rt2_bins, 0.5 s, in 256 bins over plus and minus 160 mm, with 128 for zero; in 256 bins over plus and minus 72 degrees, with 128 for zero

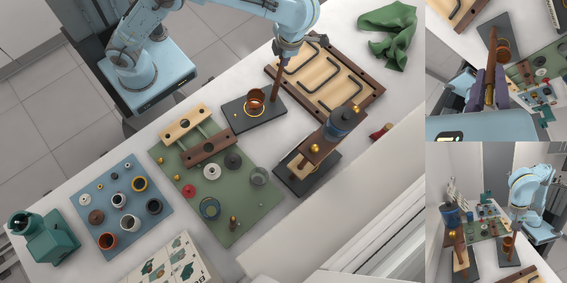R 526 321 274, 0 0 -100, 91 -41 0, 15. Base. Camera 852 -145 1055, -31 18 -93, 61 79 -5

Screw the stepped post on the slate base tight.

0 124 125 129 128 128 41 255 128 128 128
